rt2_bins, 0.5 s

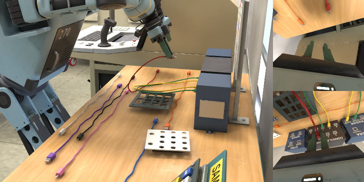R 530 11 190, 50 -2 -87, 4 100 0, 15. L 447 414 177, 29 42 -86, -82 57 0, 32. Base. Camera 755 -1400 528, -23 92 -33, 97 25 0

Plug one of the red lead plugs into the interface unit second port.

0 180 156 82 128 127 134 255 128 128 128 128 128 128 182 128 128 128
